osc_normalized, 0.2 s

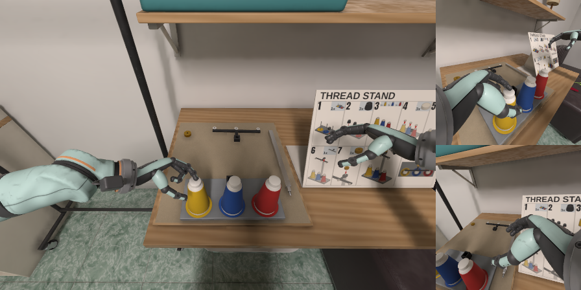R 458 -257 1005, 8 76 -64, 99 -11 0, 60, tips 13 3 105, 18 75 105, 3 76 105. L 412 66 933, -26 -73 -63, -94 35 -1, 24, tips 13 -14 105, 17 -65 105, 5 -37 62. Base. Head 0 31. Camera 205 0 1273, 71 0 -71, 0 -100 0

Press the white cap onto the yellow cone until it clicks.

[0.000, 0.000, 0.000, 0.000, 0.000, 0.000, -0.50, 0.000, 0.000, 0.000, 0.000, 0.000, 0.000, 0.000, 0.000, 0.000, 0.012, -0.017, 0.082, 0.005, -0.005, -0.006, 0.42, 0.000, 0.000, 0.000, -0.006, 0.001, 0.000, 0.000, 0.000, 0.000, 0.000, 0.000, 0.000, 0.000, 0.000]
